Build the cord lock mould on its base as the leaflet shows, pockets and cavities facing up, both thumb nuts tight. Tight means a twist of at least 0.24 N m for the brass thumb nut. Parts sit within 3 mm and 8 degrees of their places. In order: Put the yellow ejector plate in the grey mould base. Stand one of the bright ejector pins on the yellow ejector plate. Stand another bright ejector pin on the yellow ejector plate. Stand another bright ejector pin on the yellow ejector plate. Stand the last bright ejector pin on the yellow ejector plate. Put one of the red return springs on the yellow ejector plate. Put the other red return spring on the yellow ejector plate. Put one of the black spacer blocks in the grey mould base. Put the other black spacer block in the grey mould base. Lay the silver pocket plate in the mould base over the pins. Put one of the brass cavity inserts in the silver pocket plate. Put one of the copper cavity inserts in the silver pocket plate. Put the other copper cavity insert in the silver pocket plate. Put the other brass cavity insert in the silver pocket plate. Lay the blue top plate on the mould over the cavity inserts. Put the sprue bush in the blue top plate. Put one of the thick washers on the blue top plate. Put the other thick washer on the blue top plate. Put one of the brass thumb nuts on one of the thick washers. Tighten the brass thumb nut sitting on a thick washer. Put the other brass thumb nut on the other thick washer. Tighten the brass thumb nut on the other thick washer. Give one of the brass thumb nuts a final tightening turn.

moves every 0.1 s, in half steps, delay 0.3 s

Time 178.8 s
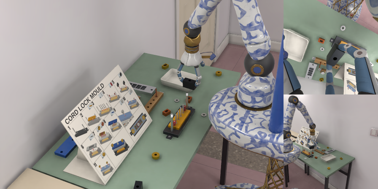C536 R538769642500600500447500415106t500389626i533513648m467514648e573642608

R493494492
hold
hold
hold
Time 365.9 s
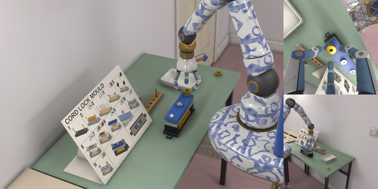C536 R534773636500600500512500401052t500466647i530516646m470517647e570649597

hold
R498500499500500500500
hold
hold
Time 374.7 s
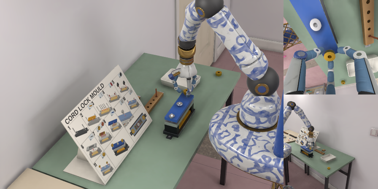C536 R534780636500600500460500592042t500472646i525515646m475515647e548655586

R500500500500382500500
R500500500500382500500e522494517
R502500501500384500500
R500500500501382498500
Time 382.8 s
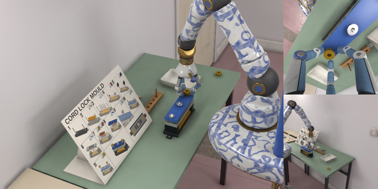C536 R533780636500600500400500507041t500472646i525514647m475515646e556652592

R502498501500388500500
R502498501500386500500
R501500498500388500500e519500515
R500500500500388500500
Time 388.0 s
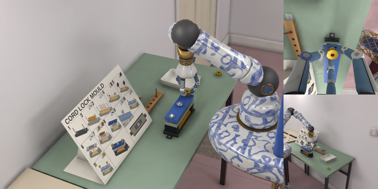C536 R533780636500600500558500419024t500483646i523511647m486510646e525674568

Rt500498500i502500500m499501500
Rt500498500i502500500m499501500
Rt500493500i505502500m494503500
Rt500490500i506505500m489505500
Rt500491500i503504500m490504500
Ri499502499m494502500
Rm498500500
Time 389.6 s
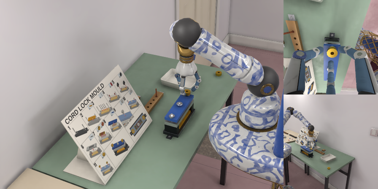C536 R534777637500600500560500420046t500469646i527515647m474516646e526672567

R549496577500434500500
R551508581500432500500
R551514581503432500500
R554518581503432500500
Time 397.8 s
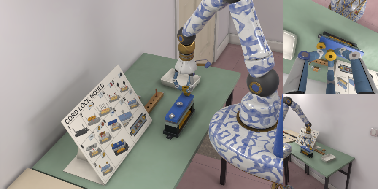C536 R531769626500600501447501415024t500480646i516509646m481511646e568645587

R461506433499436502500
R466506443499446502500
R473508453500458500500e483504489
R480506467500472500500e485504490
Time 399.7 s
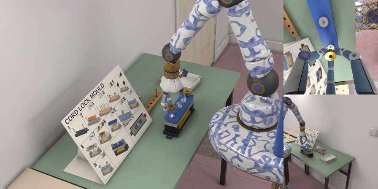C536 R515773600500600500532500405024t500480646i516510646m481511646e562646582

R502512501
R500508500
R500508500
R500508500
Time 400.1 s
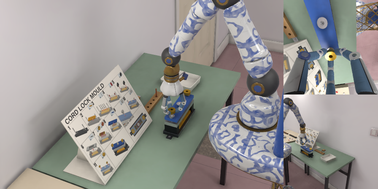C536 R516777600501600500532500405024t500480646i516510646m481511646e559648584

R500506500
R500506500
hold
hold
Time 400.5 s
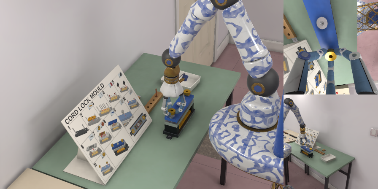C536 R516778600501600500532500405024t500480646i516510646m481511646e559648584

R496504499
R494502498
R494502498
R497500500
R503500500
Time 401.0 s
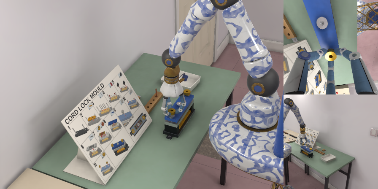C536 R515778600501600500532500405024t500480646i517510646m481511646e558649584

R508500496
R508500499
hold
R500500503
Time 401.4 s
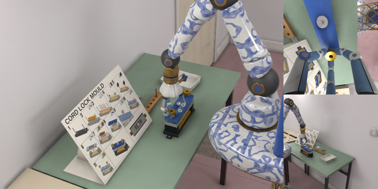C536 R515778600501600500532500405024t500480646i517510646m481511646e558649584

R495500506
hold
hold
R503500502
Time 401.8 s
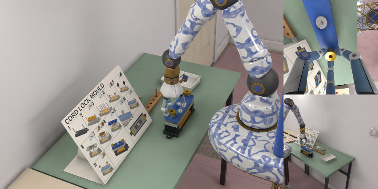C536 R516778600501600500532500405024t500480646i516510646m481511646e559648584

R508500499
R508500499
R506500502
R501500506
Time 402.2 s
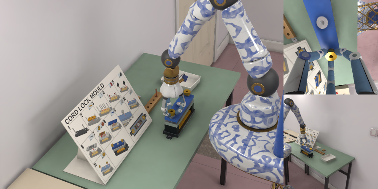C536 R516779600501600500532500405024t500481645i516511646m481512646e559649584

R497500508
R498498503
R500498500
R501500498
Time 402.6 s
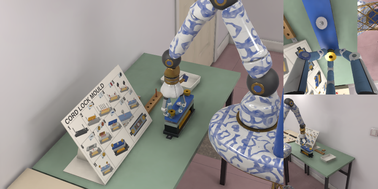C536 R516779600501600500532500405024t500481645i515511646m479511646e558649585

hold
Rt499510495i484491491m521490489
hold
hold
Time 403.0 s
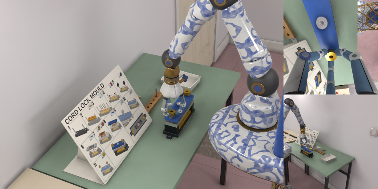C536 R516779600501600500532500405024t500482645i515511646m480512646e558649585

R502502501
R502504501500508500500
R502504501500546500500
R502504501500590500500
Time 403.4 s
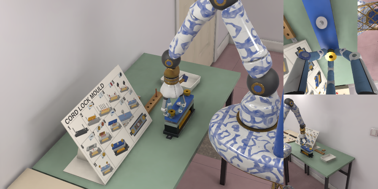C536 R516779600501600500532500405024t500481645i516511646m480512646e558649585

R502504501500612500500
R500504500500616500500t499509496i483493492m519489490
R499504502500616500500
R500504503500616500500e482504471
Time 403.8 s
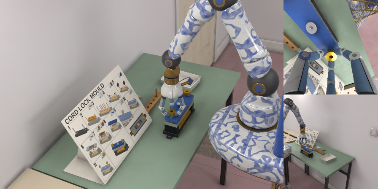C536 R516779600500600500489500401024t500482645i517510646m481513646e557649583

R500504503500616500500t499509496i481494492m518487490
R500504503500618500500
R499504504500616500500
R499504504500618500500t499509496i479495491
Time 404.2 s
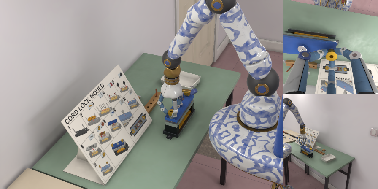C536 R516779599500600499418500443024t500482645i518509646m483514645e555649577

R499504504500618500500
R499504504500618500500t499509496i478496491m517486490
R501504506500618500500e482510465
R501504506500616500500
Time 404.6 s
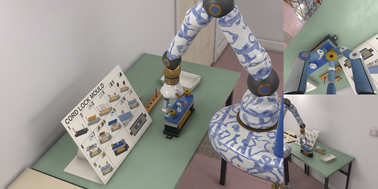C536 R516779599500600499406500535024t500481645i519509647m484513645e552650571

R502504504500616500500i478498491m516487491
R503504505501616498500t499511495m515487491
R503504505501616498500
R503504505500618500500m517487490
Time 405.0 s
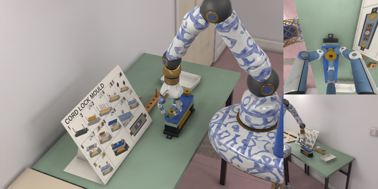C536 R515779599499600499465500594024t500480646i518508647m483512645e549651564

R505504504500618500500i479499491m516489491
R503504502500618500500e475524455
R503504502501616498500
R504504501500616500500
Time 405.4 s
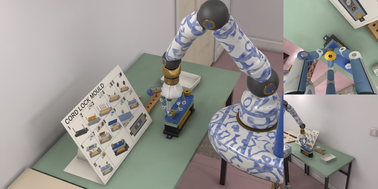C536 R515779600499600500538500592024t500478646i517508646m482510645e546653558

R504504501500618500500
R503504500498616499500i482499492
R503504500498616499500
R503504500500616500500e475540457
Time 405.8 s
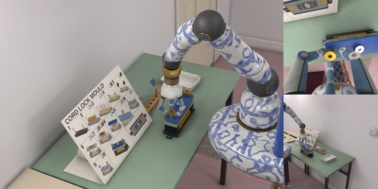C536 R515779600499600501595501531024t500479646i516509646m481509646e542658549

R503504500500616500500
R501504498498610499500
R500504500498570499500
Ri483496493m519490491
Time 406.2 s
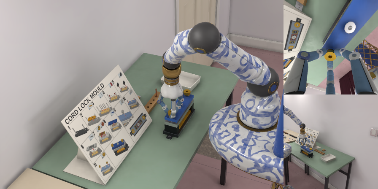C536 R516779600500600500586500449024t500480645i515510646m480510646e538664541

R500504500501506498500
hold
R500504500500500500500
hold
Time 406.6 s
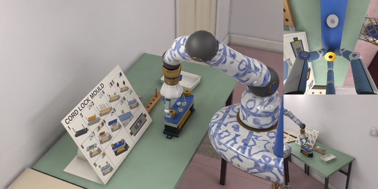C536 R516779600500600500558500419024t500480645i515510646m480510646e535669536

hold
Rt499508497i487496495m515493494
R500504500500498500500t500503499i495499498m505497498
R500504500500496500500t500499500i501500500m499500500
R501504498500488500500t500499500i501501500m499500500
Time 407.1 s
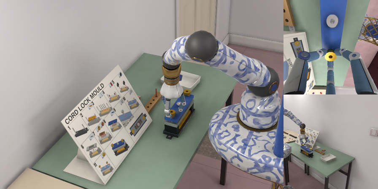C536 R516779600500600500558500418024t500480645i515510646m480511646e535669536

R501504498501450498500t500498500i501501500m499501500
R500502500501408498500t500498500i502501500m499501500
R500500500500388500500t500495500i506503500m497503500e518470532
R500500500500382500500t500494500i507503500m496503500
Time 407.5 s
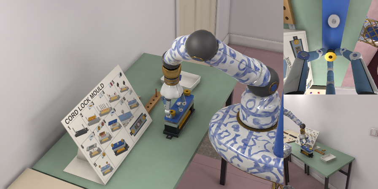C536 R516780600500600500565500424028t500478646i517511646m478511646e535669537

R500500500502382501500t500496501m498502500
R500498500502384501500t500498501i504501500
R502498501500382500500
R500498500500382500500
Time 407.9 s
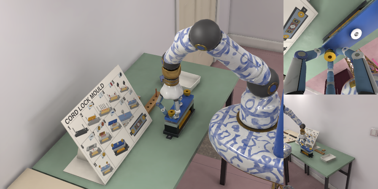C536 R516780600500600501600500506040t500472646i523514646m475514646e540661545

R500500500500382500500
R502500501500384500500e516482535
R500498500500384500500
R500498500500384500500
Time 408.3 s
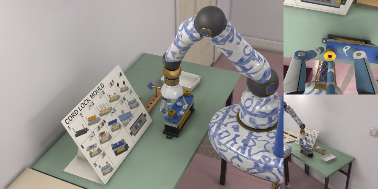C536 R516780600500600501568500574041t500471647i525514646m475514646e543656552

R499498502500384500500
R500500503500384500500
R500500500500384500500
R501500498500384500500
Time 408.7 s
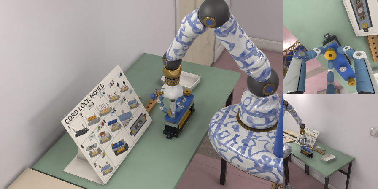C536 R516780600499600500487500599042t500471647i525514646m475514646e547652560

R500498500500386500500
R502498501500384500500
R502500501500382500500
R500500500501384498500e507498521
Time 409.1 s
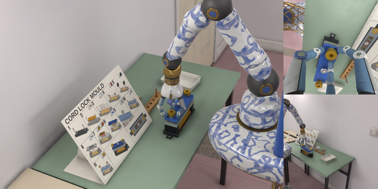C536 R516780600499600499416500555042t500471647i525514646m475514646e550650568

R500500500501382498500
R500500500500382500500
R500500500500386500500
R500498500500386500500
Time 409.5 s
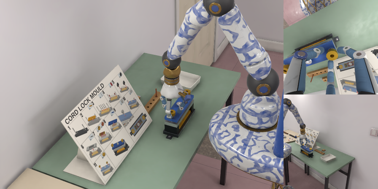C536 R516780600500600500404500471042t500471647i525514646m475514646e553649574

R500498500500384500500
R500498500500382500500
R500500500500382500500e508500519
R500500500500390500500
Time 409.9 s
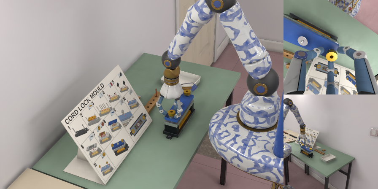C536 R516780600501600500460500408042t500471647i525514646m475514646e555649580

R500500500500432500500
R502500501500476500500
hold
R500500500
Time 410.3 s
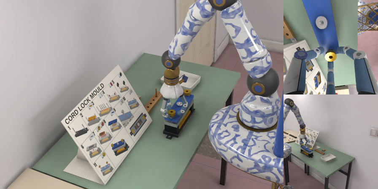C536 R516780600501600500539500408042t500471647i525514646m475514646e557649584

Rt500503500i498499500m502499500
R497498500t500505500i496498500m504498500
R496498499500502500500t500505500m504498500
R498498499500504500500t500505500i496498500m504498500
R500498500t500505500i496498500m504498500
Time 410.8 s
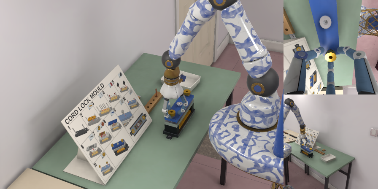C536 R516780600501600500543500410039t500473647i524514646m475514646e558649585

R500498500500502500500t500505500i496498500m504498500
R500500500500510500500t500505500i496497500m500501500
R500500500500550500500t500501499i499499499m502499499
R500500500500592500500t500505497i492496496m508494496
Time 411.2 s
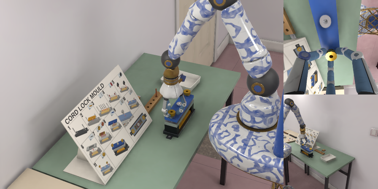C536 R515779600501600500541500409028t500480647i519511647m479512647e558649585

R500500500500614500500t500510495i486494493m515490493
R499500502499616502500t500514493i481492490m518487490
R499500502499618502500t500513494
R497498500500618500500i481493491
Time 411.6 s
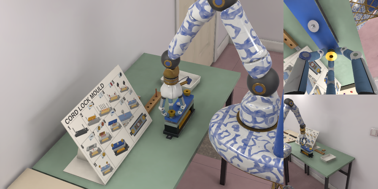C536 R515779600501600500496500400026t500481646i519510646m481512646e557649583

R497498500500618500500e486502466
R496498502500616500500m516488491
R496498502500616500500i480494491
R496500505500616500500
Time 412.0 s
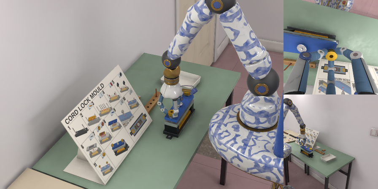C536 R516779599500600499421500439024t500482646i519509646m482512646e555649578

R496500505500616500500
R496498505502616501500
R498498506502616501500
R498500506500618500500i481496491
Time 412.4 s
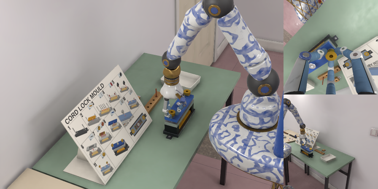C536 R516780599500600499402500521024t500481646i519509646m482511646e552650572

R499500504500618500500e483510464
R501498506500618500500
R501498506502618501500
R501500506500616500500
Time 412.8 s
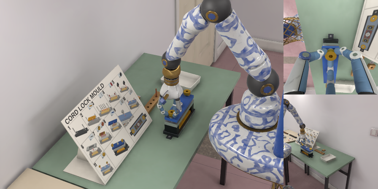C536 R515780599500600499452501588024t500481646i518508646m481510646e549651566

R502500504500618500500e481518457
R502498504500618500500
R503500502500616500500
R503500502500616500500
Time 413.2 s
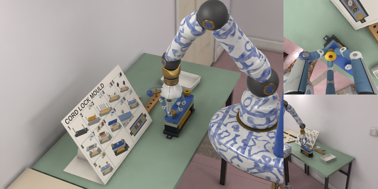C536 R515780599500600500537501593024t500481646i517509646m480509646e546653558

R503498502501618498500
R503500500501616498500
R503500500500618500500e476536453
R503500500500618500500
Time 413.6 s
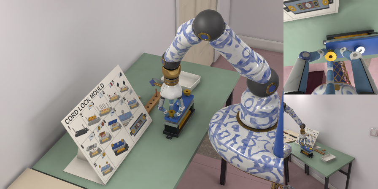C536 R515780600499600500594500533024t500481646i517510645m480510646e542658550

R501500498498618499500
R501500498498610499500
R498500499500568500500
R498498499500524500500
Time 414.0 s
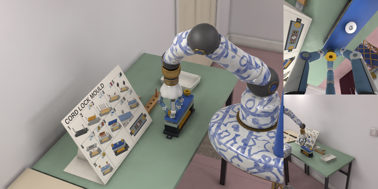C536 R515780600500600501586500449024t500482646i517510646m480510646e537665540

Ri483493492m519490491
hold
Rt500510496i487495495m514492494
Rt500503499i495498498m505497498
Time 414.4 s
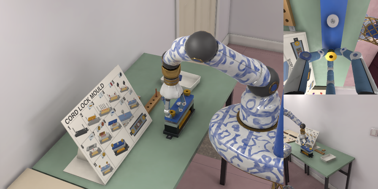C536 R515780600500600500557500418024t500482646i517510646m480510646e535669536

R500500497500496500500t500499500i500500499m499500500
Rt500499500i501501500
R498500499500488500500t500498500i501501500m498501500
R498500499500448500500t500498500i501501500m498501500
R500500500500406500500t500493500i504503500m495503500e514474524
R502500501500386500500t500492500i506504500m497503500
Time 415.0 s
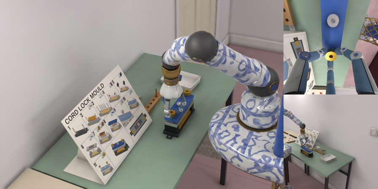C536 R515780600500600500558500419028t500480647i519511646m479511647e535669536

R500498500500384500500i504502500
R500498500502384501500t500498500
R502500501502382501500
R502500501500384500500
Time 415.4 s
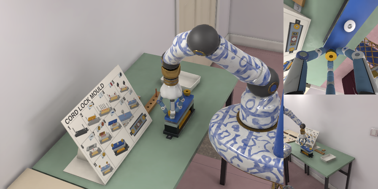C536 R515780600500600500597500474040t500472647i524514646m475514647e538663543

R500498500500384500500
R500498500500382500500e518480535
R502498501500382500500
R500500500502382501500
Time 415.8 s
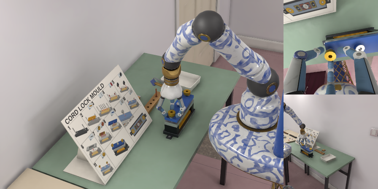C536 R515780600500600500582500557041t500471647i525514646m475514647e543656552

R500500500502382501500
R502500501501384498500
R500500500501384498500
R500500500500384500500
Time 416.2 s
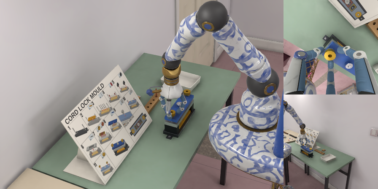C536 R515780600499600500520500598041t500471647i525514646m475514647e546653558

R502498501500382500500
R502498501500384500500
R500500500500382500500
R500500500501382498500e507498523
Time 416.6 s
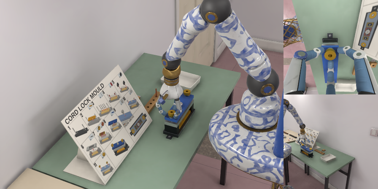C536 R515780600499600500438499578041t500471647i525514646m475514647e550651566

R500500500501384498500
R500500500500386500500
R500500500500382500500
R500498500500382500500
